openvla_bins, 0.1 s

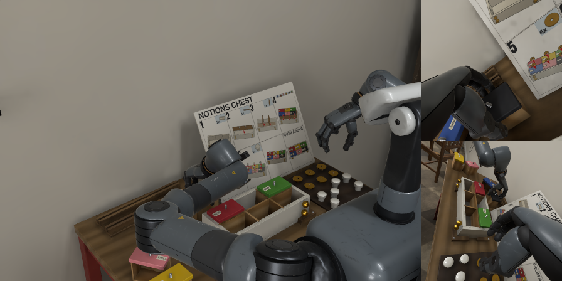R 372 17 1423, -1 87 49, -100 2 -7, 43, tips 17 17 124, 26 77 125, 6 77 124, -13 40 67. L -25 161 1443, 0 87 50, 66 37 -65, 66, tips 16 -5 124, 27 -88 125, 6 -88 125, -13 -40 66. Base. Camera 936, 0 -87 -50

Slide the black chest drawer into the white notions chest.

128 128 128 128 128 128 115 128 128 128 128 128 128 128 128 128 128 128 128 128 128 128 128 128 128 157 128 127 128 128 130 128 128 130 128 128 128 128 128 128 128
